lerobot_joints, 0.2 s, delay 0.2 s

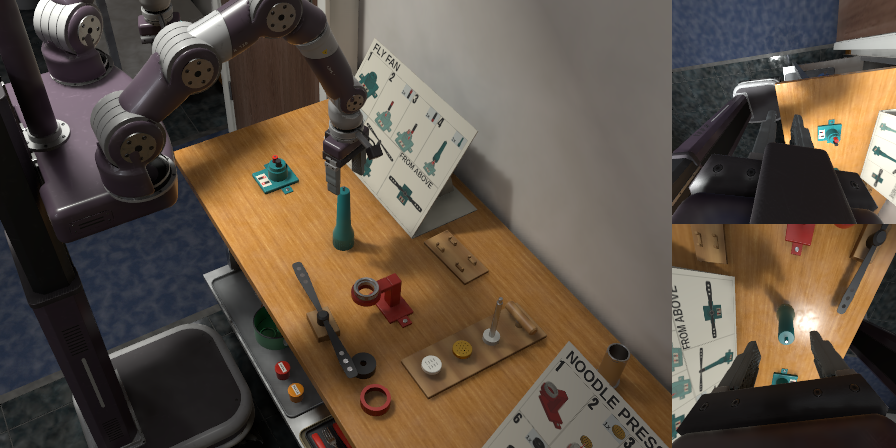R joints 1 49 9 97 0 25 -112, 482 -192 1007, 1 0 -100, -93 -36 0, 70. L joints 32 36 -7 148 1 3 40, 273 320 1060, 0 0 -100, 95 -31 0, 24. Torso joints 879. Base. Camera -108 -1237 2121, 33 61 -72, 88 -48 0
{"right_j1.pos": 0.5, "right_j2.pos": 49.1, "right_j3.pos": 8.7, "right_j4.pos": 97.1, "right_j5.pos": 0.0, "right_j6.pos": 24.8, "right_j7.pos": -111.6, "right_grip.pos": 74, "left_j1.pos": 31.7, "left_j2.pos": 35.9, "left_j3.pos": -6.5, "left_j4.pos": 147.8, "left_j5.pos": 0.7, "left_j6.pos": 2.9, "left_j7.pos": 39.8, "left_grip.pos": 25, "t1.pos": 879.0, "forward.pos": 0.0, "left.pos": 0.0, "turn_left.pos": 0.0}

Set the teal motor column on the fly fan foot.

{"right_j1.pos": 0.2, "right_j2.pos": 54.5, "right_j3.pos": 10.8, "right_j4.pos": 94.4, "right_j5.pos": 0.0, "right_j6.pos": 19.9, "right_j7.pos": -111.2, "right_grip.pos": 74, "left_j1.pos": 31.7, "left_j2.pos": 35.9, "left_j3.pos": -6.5, "left_j4.pos": 147.8, "left_j5.pos": 0.8, "left_j6.pos": 3.0, "left_j7.pos": 39.8, "left_grip.pos": 25, "t1.pos": 878.9, "forward.pos": 0.0, "left.pos": 0.1, "turn_left.pos": 0.0}
